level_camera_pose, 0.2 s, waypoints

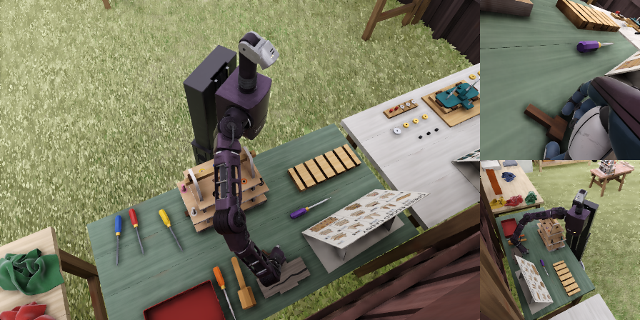R 141 1300 280, -14 98 10, 61 0 79, 23, tips 13 15 90, 13 64 91, 5 36 62, -8 34 56, -18 33 50. Base. Camera 1300, 1 87 50, 100 -1 0
R535825320486598510561500579023t500500500i500500500m500500500r500500500l500500500 B500500500

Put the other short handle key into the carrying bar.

R535826320486599510560500580023t500499500m500500499r500500499
